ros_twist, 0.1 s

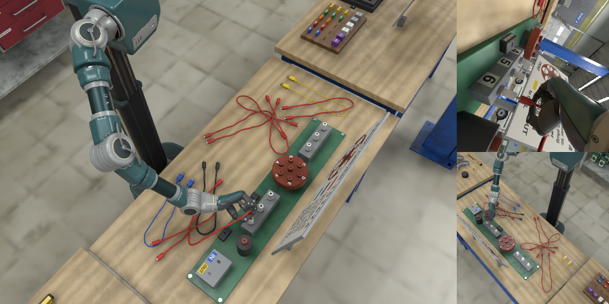R 657 -254 932, 95 -13 -28, 15 99 5, 0, tips 17 37 105, 19 54 108, 6 45 63, -10 44 56, -23 42 50. Base. Camera 889 -722 2181, -30 44 -85, 87 49 -5

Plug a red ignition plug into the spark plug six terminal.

twist: {linear: {x: 0.010, y: -0.015, z: -0.044}, angular: {x: 0.09, y: -0.04, z: -0.01}}
gripper: {position: 0.000}
thumb: {thumb_x: 0.000, thumb_y: 0.000, thumb_z: 0.000}
index: {index_x: 0.000, index_y: 0.000, index_z: 0.000}
middle: {middle_x: 0.000, middle_y: 0.000, middle_z: 0.000}
ring: {ring_x: 0.000, ring_y: 0.000, ring_z: 0.000}
little: {little_x: 0.000, little_y: 0.000, little_z: 0.000}
cmd_vel: {linear: {x: 0.000, y: 0.000}, angular: {z: 0.00}}
